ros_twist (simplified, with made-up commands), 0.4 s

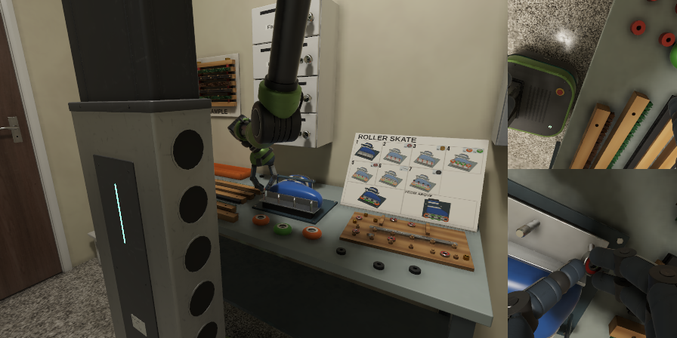R 414 87 91, 2 -2 -100, -49 87 -2, 4, tips 0 -14 147, 12 6 145, -12 6 145. L 215 502 166, 1 0 -100, 97 24 1, 126, tips 0 75 145, 12 -74 147, -12 -74 147. Base. Camera -412 -450 426, 79 55 -26, 57 -82 -3

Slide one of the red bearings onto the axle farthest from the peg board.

right_twist: {linear: {x: 0.006, y: 0.003, z: -0.006}, angular: {x: 0.00, y: 0.01, z: 0.00}}
right_gripper: {position: 0.000}
right_thumb: {thumb_x: 0.000, thumb_y: -0.012, thumb_z: 0.004}
right_index: {index_x: 0.000, index_y: 0.008, index_z: -0.001}
right_middle: {middle_x: 0.000, middle_y: 0.003, middle_z: -0.003}
left_twist: {linear: {x: 0.007, y: 0.000, z: -0.002}, angular: {x: 0.00, y: 0.00, z: 0.00}}
left_gripper: {position: 0.126}
left_thumb: {thumb_x: 0.000, thumb_y: 0.000, thumb_z: 0.000}
left_index: {index_x: 0.000, index_y: 0.000, index_z: 0.000}
left_middle: {middle_x: 0.000, middle_y: 0.000, middle_z: 0.000}
cmd_vel: {linear: {x: 0.001, y: 0.000}, angular: {z: 0.000}}
